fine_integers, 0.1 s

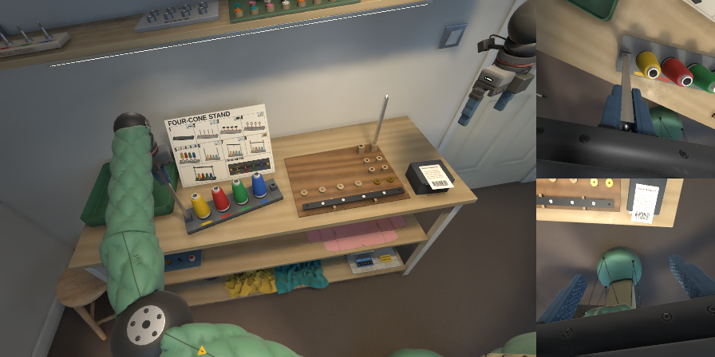R 579 -211 424, 0 0 -100, 0 -100 0, 110. L 934 615 262, 0 0 -100, -4 -100 0, 12. Base. Camera 271 464 855, 64 -19 -75, -39 -91 -11
57924,-21089,42422,31411,1,-31,11000,93381,61456,26223,31406,-627,2,1156,0,0,0

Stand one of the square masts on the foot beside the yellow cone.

57962,-21099,42404,31412,0,-35,11000,93443,61465,25693,31411,-630,-15,44,3,3,0
